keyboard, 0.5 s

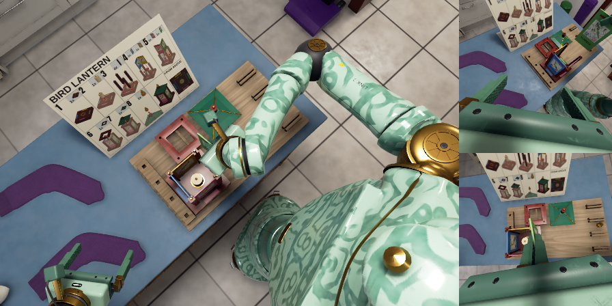R -48 747 190, -39 86 33, 64 0 77, 2. L -283 721 -67, 7 78 63, 99 0 -12, 110. Base. Camera 1938, 0 98 22, 100 0 0

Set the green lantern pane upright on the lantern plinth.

R> a22 f4 s14 e7 x2
